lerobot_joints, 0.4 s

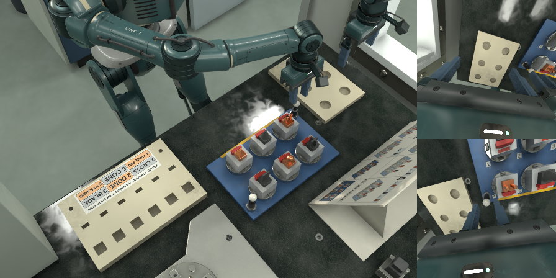R joints 90 -14 -93 48 -93 86 -110, 521 119 119, 8 -1 -100, -13 -99 0, 32. L joints 99 43 -96 71 96 -93 24, 562 302 184, 0 0 -100, -8 -100 0, 110. Torso joints 417. Base. Camera 887 -568 1085, -39 36 -85, 71 71 -2
{"right_j1.pos": 89.6, "right_j2.pos": -14.0, "right_j3.pos": -93.0, "right_j4.pos": 48.2, "right_j5.pos": -92.9, "right_j6.pos": 85.9, "right_j7.pos": -110.3, "right_grip.pos": 29, "left_j1.pos": 98.9, "left_j2.pos": 42.7, "left_j3.pos": -95.9, "left_j4.pos": 71.0, "left_j5.pos": 95.9, "left_j6.pos": -92.5, "left_j7.pos": 23.7, "left_grip.pos": 100, "t1.pos": 417.3, "forward.pos": 0.0, "left.pos": 0.0, "turn_left.pos": 0.0}

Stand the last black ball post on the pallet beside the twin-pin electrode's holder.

{"right_j1.pos": 96.3, "right_j2.pos": 1.5, "right_j3.pos": -90.1, "right_j4.pos": 73.7, "right_j5.pos": -91.0, "right_j6.pos": 90.7, "right_j7.pos": -100.7, "right_grip.pos": 70, "left_j1.pos": 99.0, "left_j2.pos": 42.7, "left_j3.pos": -95.9, "left_j4.pos": 71.1, "left_j5.pos": 95.9, "left_j6.pos": -92.6, "left_j7.pos": 23.7, "left_grip.pos": 100, "t1.pos": 417.2, "forward.pos": 0.0, "left.pos": -0.1, "turn_left.pos": 0.0}
